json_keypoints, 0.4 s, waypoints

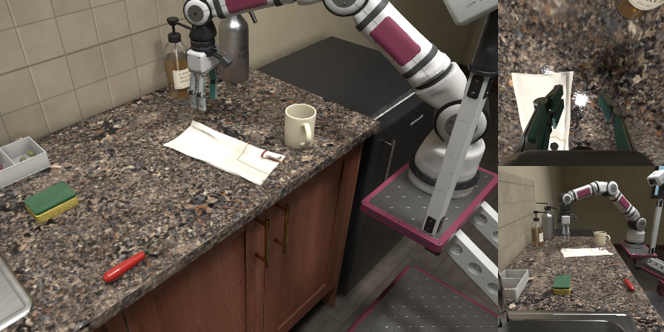R 878 301 79, 1 1 -100, 25 -97 -1, 60. Camera 15 989 669, 57 -56 -60, -71 -71 -1
{"arm": {"points": [877.4, 300.4, 198.7, 868.3, 340.2, 78.9, 888.3, 262.3, 78.5]}}

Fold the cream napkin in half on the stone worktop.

{"arm": {"points": [882.4, 323.3, 181.4, 877.4, 348.2, 61.2, 888.8, 297.0, 61.6]}}
